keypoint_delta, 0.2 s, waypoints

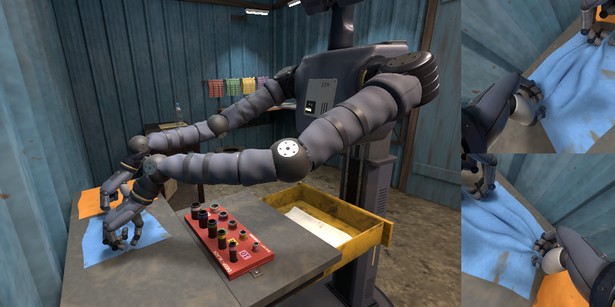R -384 393 703, 0 100 -1, -76 -1 -65, 4, tips 16 41 122, 23 63 124, 6 57 123, -10 40 64, -21 39 58. L -291 395 537, -1 100 0, 95 1 33, 11, tips 16 -31 121, 23 -58 123, 6 -56 122, -10 -40 64, -21 -39 57. Base. Camera 1207, -2 29 96, 100 5 0

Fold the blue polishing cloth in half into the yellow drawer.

R500503501497501497504501503t501513495i499492497m499493497r500500497l500500499 L499502499490500497512500505t501490498i499506499m500506500r500500498l501499498 B500500500
